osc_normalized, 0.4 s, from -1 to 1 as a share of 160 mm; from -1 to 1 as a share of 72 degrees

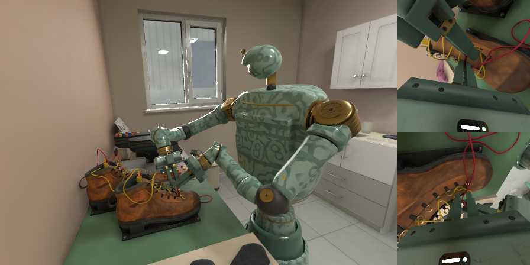R 465 -156 906, -5 45 -89, -100 3 8, 14. L 462 -123 912, 82 -18 -54, -55 -2 -83, 4. Base. Camera 710 511 1280, -47 -85 -22, -87 49 -3

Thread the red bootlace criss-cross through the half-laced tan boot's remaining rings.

[-0.012, -0.070, 0.033, 0.000, 0.008, -0.010, 0.74, 0.005, 0.000, -0.005, 0.000, 0.000, -0.003, 1.00, 0.000, 0.000, 0.000]
